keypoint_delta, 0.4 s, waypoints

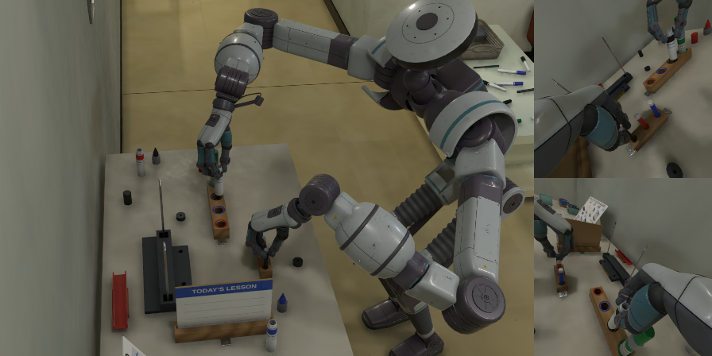R -92 1246 1608, 12 98 -19, -63 -7 -77, 15, tips 22 39 154, 34 75 155, 9 75 155. L 51 1292 1331, -1 100 0, 99 1 -11, 1, tips 22 -47 154, 34 -70 155, 9 -68 155. Base. Camera 1384, 2 62 78, 100 -4 0

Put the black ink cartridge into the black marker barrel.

R491512499493499487511501509t500506498i499497499m499496498 L500501500496499501505499500t501493498i499504499m500504498 B499500500
